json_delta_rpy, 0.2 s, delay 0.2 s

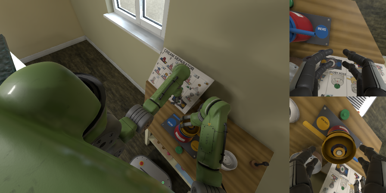R 446 -30 951, 10 6 -99, -52 86 0, 112, tips 19 -64 146, 18 64 147, -18 64 146, -18 -64 147. L 537 161 931, 0 1 -100, 7 100 1, 24, tips 19 20 146, 18 -20 147, -18 -20 146, -18 20 147. Base. Camera 90 44 1594, 44 34 -83, 61 -79 0

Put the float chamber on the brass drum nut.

{"right": {"position": {"x": 1.9, "y": -47.4, "z": 1.5}, "rotation": {"roll": -0.7, "pitch": 0.9, "yaw": -5.2}}, "left": {"position": {"x": -0.1, "y": -0.3, "z": 0.1}}}
